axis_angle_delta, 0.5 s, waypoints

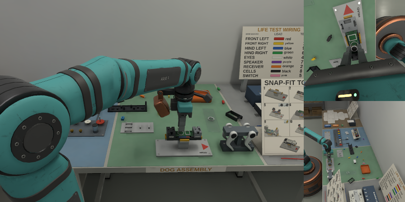R 508 -155 113, 0 0 -100, -95 -30 0, 19. Camera -208 -238 616, 84 24 -48, 27 -96 0

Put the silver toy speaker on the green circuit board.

position: -0.1 0.0 -1.7; gripper: 1.5
